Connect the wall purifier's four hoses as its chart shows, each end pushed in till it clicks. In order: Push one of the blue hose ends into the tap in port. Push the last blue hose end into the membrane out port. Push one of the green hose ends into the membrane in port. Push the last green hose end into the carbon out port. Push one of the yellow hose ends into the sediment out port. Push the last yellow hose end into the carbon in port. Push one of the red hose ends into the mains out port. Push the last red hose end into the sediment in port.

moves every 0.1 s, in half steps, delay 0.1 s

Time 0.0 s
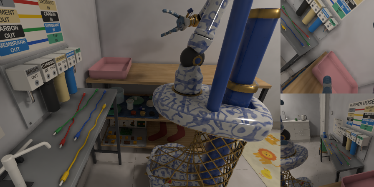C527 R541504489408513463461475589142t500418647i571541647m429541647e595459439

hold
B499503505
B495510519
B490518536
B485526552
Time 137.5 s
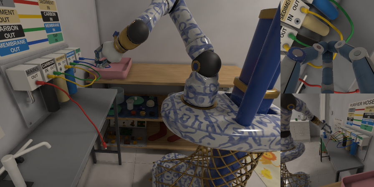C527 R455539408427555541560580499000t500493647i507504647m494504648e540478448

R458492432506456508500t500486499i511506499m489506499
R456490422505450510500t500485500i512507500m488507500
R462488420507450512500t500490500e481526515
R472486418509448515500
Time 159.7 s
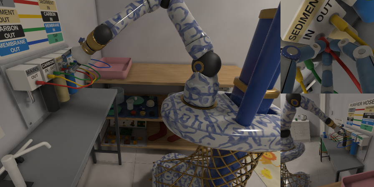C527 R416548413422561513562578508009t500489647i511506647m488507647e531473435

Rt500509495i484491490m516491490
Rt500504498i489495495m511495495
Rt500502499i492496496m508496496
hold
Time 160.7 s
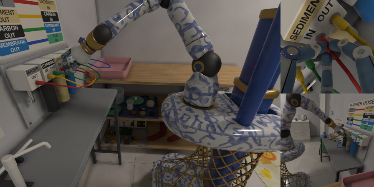C527 R416548413422561513562578508007t500491645i511506647m488506647e531473435

R488500501
R486500501
R484502501i490492494m511493494
R484502501t500502499i489491494m512492494
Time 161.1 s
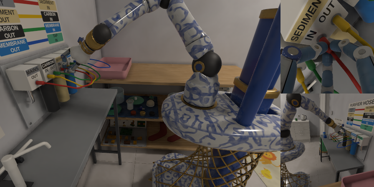C527 R415547413422561513562578508007t500492645i511508647m488507647e530473435

R486502501t500503498i487491493m513492493
hold
Ri487491492
R490502501t500504498i486490491m514491492
Rt500505498i485489491m516491491
Rt500507497i484490491
R492502500t500507496i483490490m517490490
R498502500t500508495i482489489m518489489
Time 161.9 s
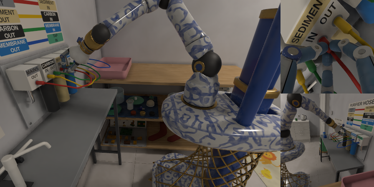C527 R414548413422561513562578508006t500493644i511507647m489507647e530474435

R500502500t500504498i487492493m512492493
R502502500t500501500i491495496m508495496
Rt500501500m508496496
R500500500
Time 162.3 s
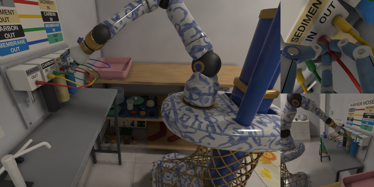C527 R414548413422561513562578508005t500492644i511506647m489506647e530473435

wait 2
R500500500t500501499i492496496m507497497
R502500500t500497500i497499497m503499498
R504500500t500493501i502502499m498502499
R506496500t500495502m499502500
R516488499t500491501i507506500m493505500
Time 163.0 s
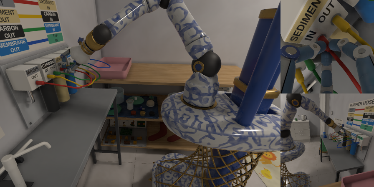C527 R415548413422561513562578508008t500488645i511505646m488505646e531473435

R530476500498500500500t500492501i508505501m493505501e532478496
R552462503494500500500t500494500i506504501e559464489
R570454510490500499500t500497500e583450474
R581454512490500501500i501500500e598444457
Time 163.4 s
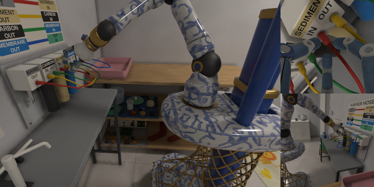C527 R421543413422561512562578507026t500479647i518511647m482510647e538468433

R585460512490500501500t500498500i502501500m498501500e603446439
R581466512490500501500t500493500i506503500m494504500e596452423
R575476512490500501500t500491500i508505500m492505500e583468442
R567484512492500502500m493504500e576494500
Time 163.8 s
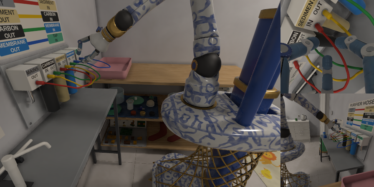C527 R436535415421560508561580502029t500477647i520511647m480512647e559457421

R561484513494498502500t500496500e575514550
R552482511496498502500
R538486506496500500500
R524492503
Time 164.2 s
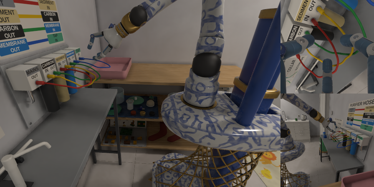C527 R451529418419559505559581498047t500469647i527516647m473516647e574458426

hold
hold
hold
hold
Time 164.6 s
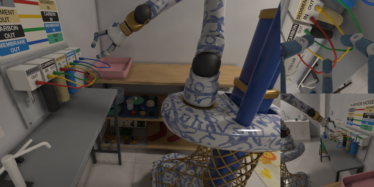C527 R454528418419559504559581497047t500468647i527516647m473516647e578460430

hold
hold
hold
hold
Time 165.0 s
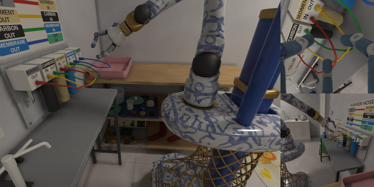C527 R454528418419559504559581497047t500468647i527516647m473516647e578460430

hold
hold
hold
hold
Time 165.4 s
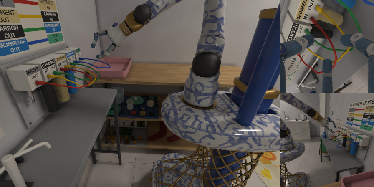C527 R454528418419559504559581497047t500468647i527516647m473516647e578460430

done
